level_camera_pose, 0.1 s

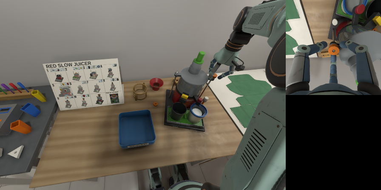R 373 389 448, 0 100 0, -91 0 42, 39, tips 0 -27 146, 24 14 146, -24 14 146. Base. Head -8 51. Camera 644, 0 78 63, 100 0 0
R593597362500600500409500542039t500500500i500500500m500500500 B500500500 E500500

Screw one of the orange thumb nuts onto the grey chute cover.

R593597362500600500400500495039 E501500
